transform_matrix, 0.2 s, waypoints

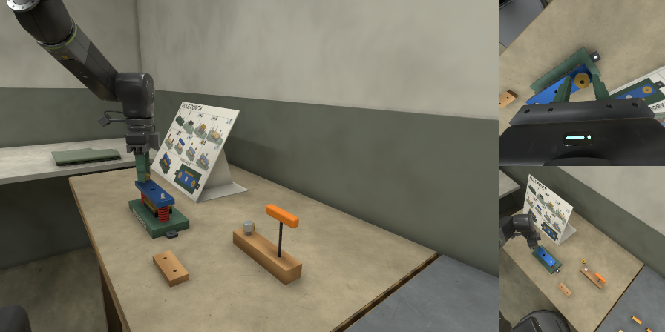R 363 452 102, 0 0 -100, 27 96 0, 40. Base. Camera 330 -331 342, 38 88 -28, 92 -39 2
matrix: -0.963 0.270 0.000 0.363 0.270 0.963 -0.001 0.452 0.000 -0.001 -1.000 0.102; gripper: 0.040
base: 0.000 0.000 0.000

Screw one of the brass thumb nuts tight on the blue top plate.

matrix: -0.963 0.270 -0.001 0.363 0.270 0.963 -0.002 0.453 0.000 -0.002 -1.000 0.101; gripper: 0.000
